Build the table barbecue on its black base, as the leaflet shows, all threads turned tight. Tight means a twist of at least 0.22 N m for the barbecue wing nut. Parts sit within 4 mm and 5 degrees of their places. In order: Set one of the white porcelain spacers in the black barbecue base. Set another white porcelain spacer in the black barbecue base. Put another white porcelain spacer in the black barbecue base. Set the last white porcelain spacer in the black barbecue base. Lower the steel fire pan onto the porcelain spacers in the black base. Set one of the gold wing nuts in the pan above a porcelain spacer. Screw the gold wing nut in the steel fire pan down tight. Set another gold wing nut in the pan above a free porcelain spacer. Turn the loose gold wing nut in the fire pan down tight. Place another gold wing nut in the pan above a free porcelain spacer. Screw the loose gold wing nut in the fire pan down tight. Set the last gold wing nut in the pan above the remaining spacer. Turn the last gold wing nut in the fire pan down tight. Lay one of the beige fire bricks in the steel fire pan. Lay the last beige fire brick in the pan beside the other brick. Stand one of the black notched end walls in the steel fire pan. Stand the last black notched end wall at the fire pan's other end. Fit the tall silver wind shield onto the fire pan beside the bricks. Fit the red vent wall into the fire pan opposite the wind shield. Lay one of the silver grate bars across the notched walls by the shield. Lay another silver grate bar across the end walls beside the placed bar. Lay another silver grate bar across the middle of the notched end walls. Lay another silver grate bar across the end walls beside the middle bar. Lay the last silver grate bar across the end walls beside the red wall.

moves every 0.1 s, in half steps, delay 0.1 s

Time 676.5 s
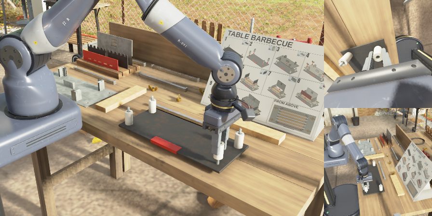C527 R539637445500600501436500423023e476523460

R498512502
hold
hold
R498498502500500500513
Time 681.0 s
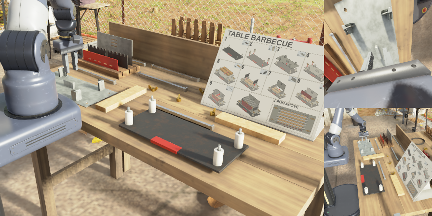C527 R408630576500600499440499420030e408500527

R479528524
R494516509
hold
hold
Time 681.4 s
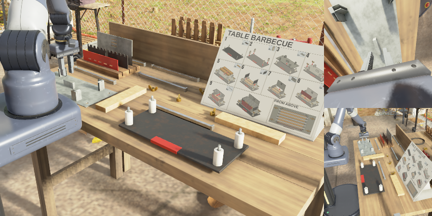C527 R404635581500600499440499420030e405505534

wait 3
R503498496
hold
hold
R502500498
hold
R502502498500500500494
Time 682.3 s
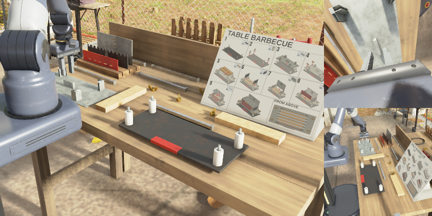C527 R404635581500600499440499420030e405505534

R502516498
R502534500
R502544500
R502546498
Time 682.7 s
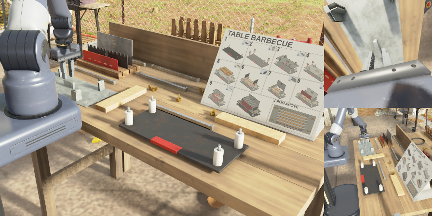C527 R404640581500600499440499420024e405507537

R502540498
R502532498502498500500
R500516498
R500504498500500500500
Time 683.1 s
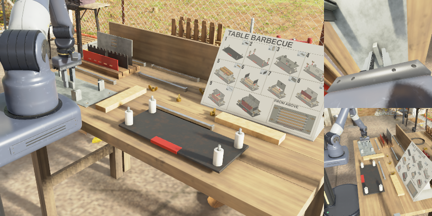C527 R405649581500600499440499420024e406513543

hold
R500498498500500500476
hold
hold
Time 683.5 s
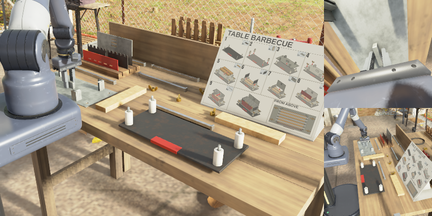C527 R405649581500600499440499420019e406514544

hold
hold
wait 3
R502480498
R505460495
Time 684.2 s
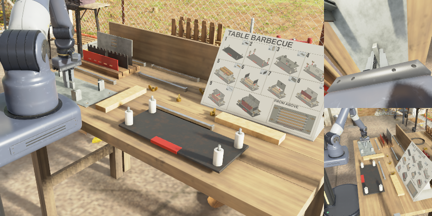C527 R405649581500600499440499420012e406513544

R517442487
R530428473
R545430458
R555442448
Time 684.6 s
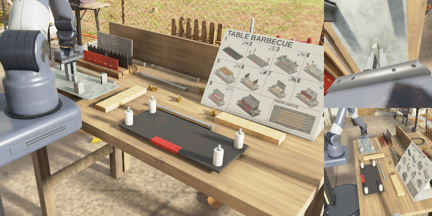C527 R410638577499600499441499420012e408507536

R565454439500502500500
R567458438
R570462436
R570466436500502498500
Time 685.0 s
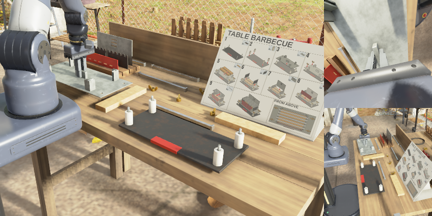C527 R424630565499600500440499420012e415499524

R570468436
R572468435
R572472435500502500500
R572474435
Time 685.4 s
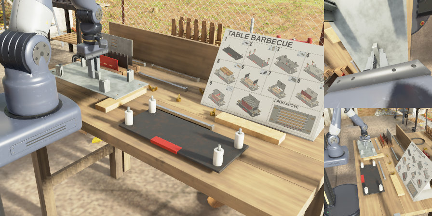C527 R439625551499600500440500420012e421494512

R570474436
R571474437
R572476435
R574478435498502498500
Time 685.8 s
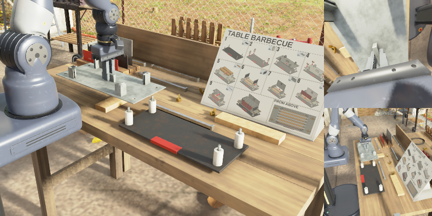C527 R455622537499600500439500421012e425492503

R574480435
R574480435500502500500
R572480435
R574482435500502498500
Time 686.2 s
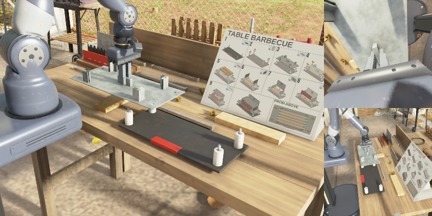C527 R471620523498600500438499421012e430491496

R574484435
R574484435498502498500
R576484433
R574486435
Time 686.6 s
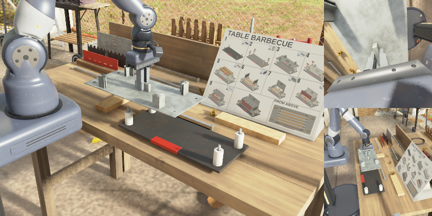C527 R487619509499600500438500422012e437493491

R574488435500502500500
R574490435
R574494435
R573496437498502498500
